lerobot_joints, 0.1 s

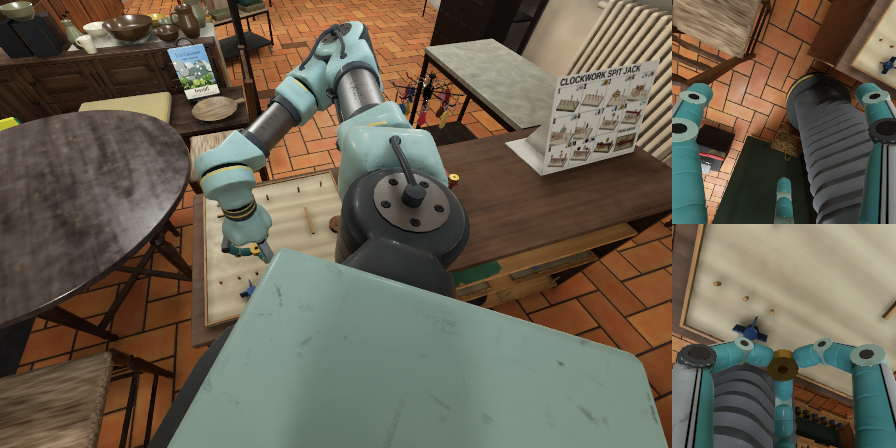R joints 95 70 -119 136 -132 85 9, 320 -320 116, 0 1 -100, -82 -57 -1, 20, tips 0 -19 132, 15 9 132, -15 8 131. L joints 112 20 -93 91 -107 115 -57, 487 56 374, 0 0 -100, 0 -100 0, 142, tips 0 82 147, 71 -41 147, -71 -41 147. Torso joints 387. Base. Head -71 53. Camera 50 -72 653, 19 -57 -80, -95 -33 0
{"right_j1.pos": 94.8, "right_j2.pos": 70.1, "right_j3.pos": -118.9, "right_j4.pos": 135.8, "right_j5.pos": -131.9, "right_j6.pos": 85.1, "right_j7.pos": 9.1, "right_grip.pos": 14, "right_thumb_x.pos": 0.0, "right_thumb_y.pos": -19.2, "right_thumb_z.pos": 131.6, "right_index_x.pos": 15.2, "right_index_y.pos": 9.1, "right_index_z.pos": 131.5, "right_middle_x.pos": -15.4, "right_middle_y.pos": 8.4, "right_middle_z.pos": 131.4, "left_j1.pos": 112.3, "left_j2.pos": 19.6, "left_j3.pos": -93.2, "left_j4.pos": 91.1, "left_j5.pos": -107.2, "left_j6.pos": 115.1, "left_j7.pos": -56.5, "left_grip.pos": 100, "left_thumb_x.pos": 0.0, "left_thumb_y.pos": 82.0, "left_thumb_z.pos": 146.6, "left_index_x.pos": 71.1, "left_index_y.pos": -41.0, "left_index_z.pos": 146.5, "left_middle_x.pos": -71.1, "left_middle_y.pos": -41.1, "left_middle_z.pos": 146.5, "t1.pos": 386.5, "forward.pos": 0.0, "left.pos": 0.0, "turn_left.pos": 0.0, "pan.pos": -71.0, "tilt.pos": 53.0}

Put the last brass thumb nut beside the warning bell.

{"right_j1.pos": 99.3, "right_j2.pos": 83.6, "right_j3.pos": -121.8, "right_j4.pos": 137.0, "right_j5.pos": -132.5, "right_j6.pos": 87.8, "right_j7.pos": -12.1, "right_grip.pos": 4, "right_thumb_x.pos": 0.0, "right_thumb_y.pos": -13.1, "right_thumb_z.pos": 128.3, "right_index_x.pos": 7.2, "right_index_y.pos": 3.9, "right_index_z.pos": 126.8, "right_middle_x.pos": -7.1, "right_middle_y.pos": 4.0, "right_middle_z.pos": 126.2, "left_j1.pos": 112.3, "left_j2.pos": 19.7, "left_j3.pos": -93.2, "left_j4.pos": 91.1, "left_j5.pos": -107.2, "left_j6.pos": 115.1, "left_j7.pos": -56.6, "left_grip.pos": 100, "left_thumb_x.pos": 0.0, "left_thumb_y.pos": 82.0, "left_thumb_z.pos": 146.6, "left_index_x.pos": 71.1, "left_index_y.pos": -41.0, "left_index_z.pos": 146.5, "left_middle_x.pos": -71.1, "left_middle_y.pos": -41.1, "left_middle_z.pos": 146.5, "t1.pos": 386.5, "forward.pos": 0.0, "left.pos": 0.0, "turn_left.pos": 0.0, "pan.pos": -71.0, "tilt.pos": 53.0}
